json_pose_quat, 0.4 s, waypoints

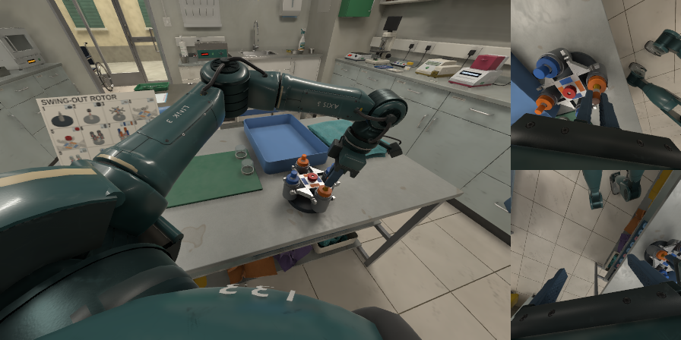R 370 -190 332, 0 0 -100, 0 100 0, 110. L 497 73 156, -4 19 -98, -97 -23 -1, 14. Base. Head 35 41. Camera 98 48 487, 62 43 -66, 57 -82 0
{"right": {"position": [0.370, -0.190, 0.332], "rotation": [0.000, 0.000, -1.000, 0.000], "gripper": 0.110}, "left": {"position": [0.497, 0.073, 0.156], "rotation": [0.062, -0.779, 0.619, 0.073], "gripper": 0.014}, "base": [0.000, 0.000, 0.000], "head": [0.610, 0.714]}

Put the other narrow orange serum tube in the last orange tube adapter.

{"left": {"position": [0.497, 0.073, 0.137], "rotation": [0.062, -0.779, 0.619, 0.072], "gripper": 0.000}, "head": [0.609, 0.714]}
